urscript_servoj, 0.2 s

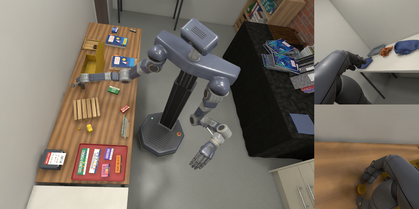R joints 71 46 -22 32 -16 -54 61, 277 -767 20, 0 1 -100, -28 -96 -1, 34, tips 15 22 124, 24 72 125, 6 71 125, -10 40 66, -21 39 59. L joints 29 9 17 127 54 -85 -39, 439 298 330, 56 -14 -82, -79 20 -57, 96, tips 15 12 123, 21 -106 124, 4 -106 125, -13 -107 122, -28 -104 102. Torso joints 666. Base. Camera 844 106 1322, -51 -15 -85, -50 86 14
servoj([1.2411, 0.7991, -0.3798, 0.5565, -0.2862, -0.9447, 1.0569]) # right
rq_move(164) # right
set_thumb([0.015, 0.022, 0.124]) # right
set_index([0.024, 0.072, 0.125]) # right
set_middle([0.006, 0.071, 0.125]) # right
set_ring([-0.010, 0.040, 0.066]) # right
set_little([-0.021, 0.039, 0.059]) # right
servoj([0.5061, 0.1523, 0.2913, 2.2204, 0.9424, -1.4787, -0.6731]) # left
rq_move(0) # left
set_thumb([0.015, 0.012, 0.123]) # left
set_index([0.021, -0.106, 0.124]) # left
set_middle([0.004, -0.106, 0.125]) # left
set_ring([-0.013, -0.107, 0.122]) # left
set_little([-0.028, -0.104, 0.102]) # left
set_torso([0.666])
set_base([0.000, 0.000, 0.0000])

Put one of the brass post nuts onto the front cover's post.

servoj([1.2320, 0.8147, -0.3807, 0.4984, -0.2927, -0.9046, 1.0770]) # right
set_thumb([0.014, 0.022, 0.124]) # right
set_index([0.024, 0.072, 0.126]) # right
set_little([-0.021, 0.040, 0.059]) # right
servoj([0.5052, 0.1519, 0.2906, 2.2209, 0.9412, -1.4778, -0.6726]) # left
set_base([0.000, 0.000, -0.0002])
